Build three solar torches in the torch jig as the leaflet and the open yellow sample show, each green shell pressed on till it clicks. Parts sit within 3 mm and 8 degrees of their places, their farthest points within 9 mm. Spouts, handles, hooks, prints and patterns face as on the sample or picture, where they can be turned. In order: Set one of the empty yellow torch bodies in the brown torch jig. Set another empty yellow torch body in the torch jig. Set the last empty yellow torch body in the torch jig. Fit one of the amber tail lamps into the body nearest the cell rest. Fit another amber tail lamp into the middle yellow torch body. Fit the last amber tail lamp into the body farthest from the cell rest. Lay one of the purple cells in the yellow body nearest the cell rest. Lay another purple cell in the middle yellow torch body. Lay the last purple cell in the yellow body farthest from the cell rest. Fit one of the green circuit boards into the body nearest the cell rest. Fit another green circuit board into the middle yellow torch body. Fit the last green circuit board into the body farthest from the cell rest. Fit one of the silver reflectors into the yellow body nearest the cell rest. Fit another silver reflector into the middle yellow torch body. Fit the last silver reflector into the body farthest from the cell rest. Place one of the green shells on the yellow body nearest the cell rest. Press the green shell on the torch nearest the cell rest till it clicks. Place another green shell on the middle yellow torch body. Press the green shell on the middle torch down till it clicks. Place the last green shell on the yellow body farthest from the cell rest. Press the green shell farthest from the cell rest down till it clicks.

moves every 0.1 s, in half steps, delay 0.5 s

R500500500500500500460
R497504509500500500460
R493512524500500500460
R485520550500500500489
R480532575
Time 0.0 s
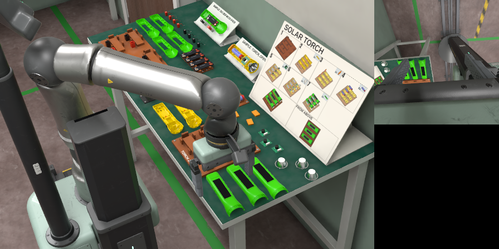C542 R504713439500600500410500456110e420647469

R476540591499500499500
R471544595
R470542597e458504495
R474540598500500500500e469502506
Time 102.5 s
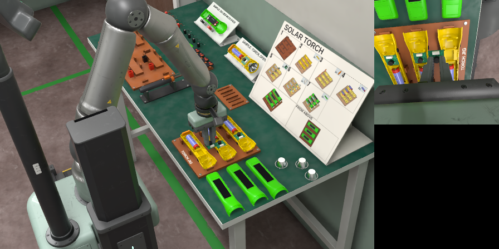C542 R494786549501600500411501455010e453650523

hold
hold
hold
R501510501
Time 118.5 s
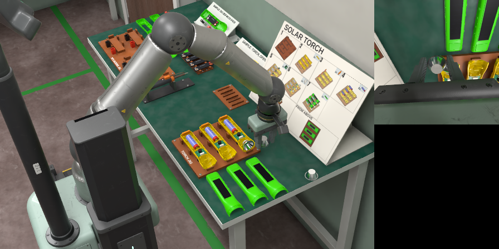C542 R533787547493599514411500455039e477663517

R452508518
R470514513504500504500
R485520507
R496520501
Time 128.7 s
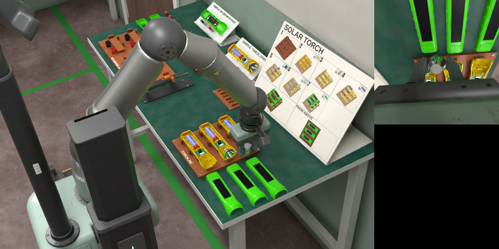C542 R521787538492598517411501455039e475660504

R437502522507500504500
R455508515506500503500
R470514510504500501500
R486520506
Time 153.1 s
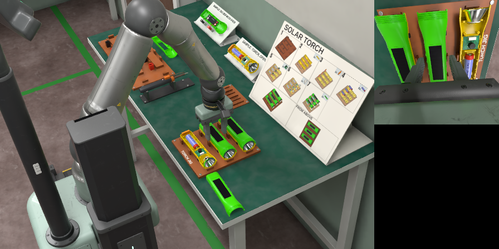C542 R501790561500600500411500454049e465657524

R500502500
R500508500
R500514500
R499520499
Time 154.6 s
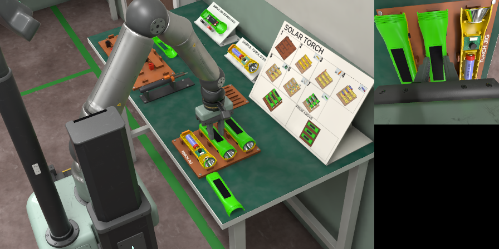C542 R501791561500600500411500454026e465657525

hold
R500502500
R500508500
R500514500
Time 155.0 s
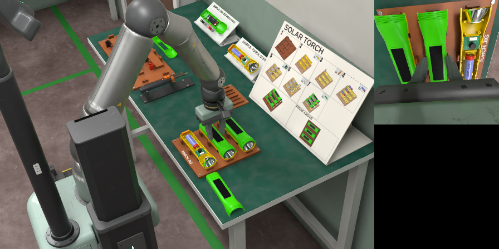C542 R501790561500600500411500454047e465657524

R501512501
R501508501
hold
hold
R501500499500500500486
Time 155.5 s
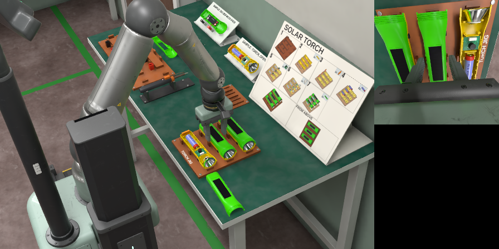C542 R501791561500600500411500454048e465657525

hold
R500502500
hold
R500502500500500500492
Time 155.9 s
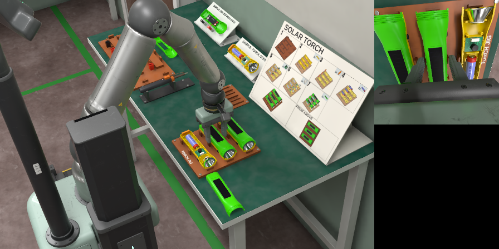C542 R501793561500600500411500454048e466658526

hold
hold
R500498500
R500496500
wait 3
R499502501
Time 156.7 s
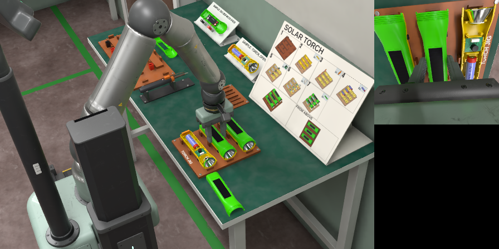C542 R501793561500600500411500454040e467658526

R499504501500500500512
hold
hold
hold
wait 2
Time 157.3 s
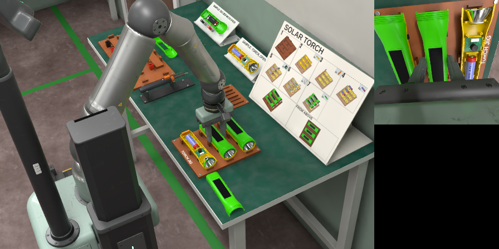C542 R501793561500600500411500454040e466658526

R500486500
R500474494
R501468479
R501472459500502500508
R503484433
R506500411500502500500
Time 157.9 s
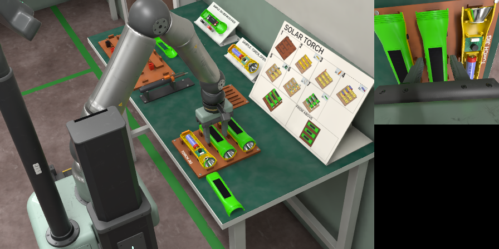C542 R501793561500600500411500454052e466657525

R506508402500504500500
R506508402500504500500
R506506402499504501500
R506506402
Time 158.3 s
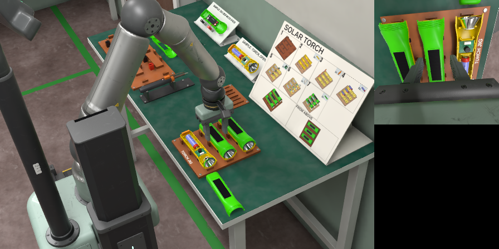C542 R501787556500600500411500455052e462654521

R505506409500502500500
R505506418500504500500
R503508436
R504512459
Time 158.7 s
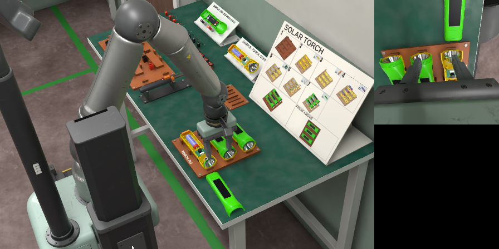C542 R503787535500600501410501457060e461652511

R501514479
R500512492
R501508499
R500506500
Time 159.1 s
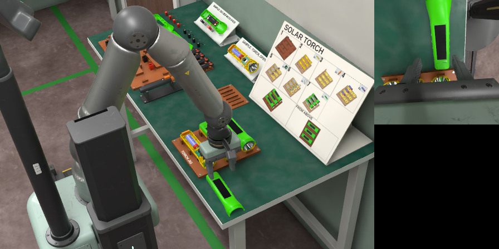C542 R504789515500600501409500459060e461651502

hold
R500500500
hold
hold
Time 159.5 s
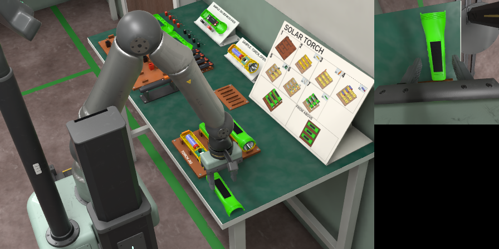C542 R504791509500600500409500459060e463652499

R500514500
R500526500
R501534501
R499536501
R499530501
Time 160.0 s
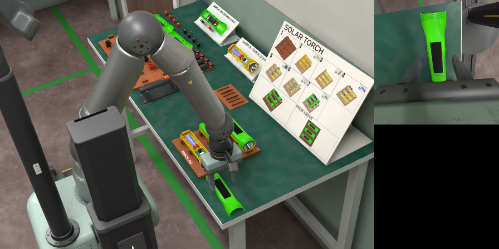C542 R504792509500600500409500459060e464653499

R500520500
R500510500
R501504501
R500502500
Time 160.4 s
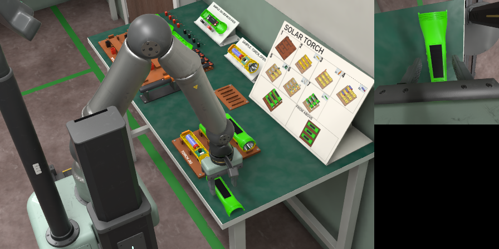C542 R504798509500600500409500459060e468656500

hold
hold
R500500500499500499474
hold
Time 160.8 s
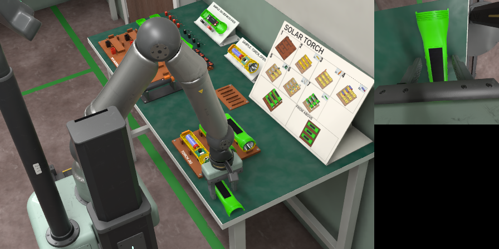C542 R504802509500600500409500459060e473658501

R500500500500500500500
hold
hold
R500500500500500500492
hold
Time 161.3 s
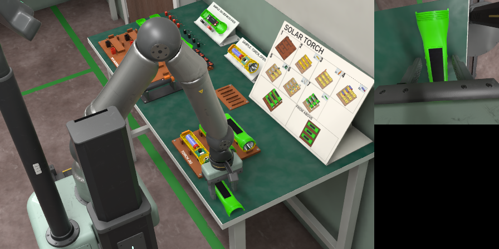C542 R504802509500600500409500459060e473659502

hold
R500486500
R499466501
R499440504
R493426513
R482436538
